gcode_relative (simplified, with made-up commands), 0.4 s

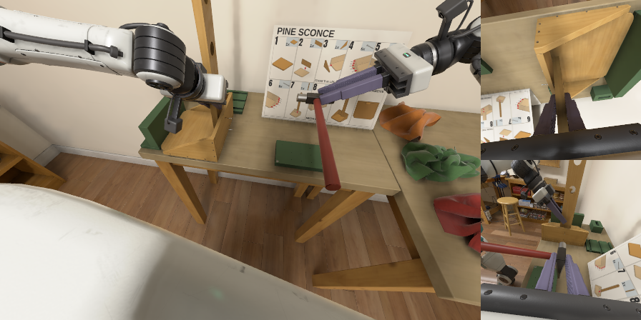R 570 -44 192, -17 85 -50, 98 20 0, 21. L 513 243 139, 69 12 -71, -17 99 0, 19. Base. Head 20 52. Camera 141 26 413, 58 21 -79, 34 -94 0

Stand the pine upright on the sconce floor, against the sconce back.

T1 G91 G1 X0.0 Y0.0 Z0.0 A0.0 B0.0 C0.0 S0.0
T2 G91 G1 X0.5 Y-4.0 Z0.1 A0.0 B0.0 C0.0 S0.4
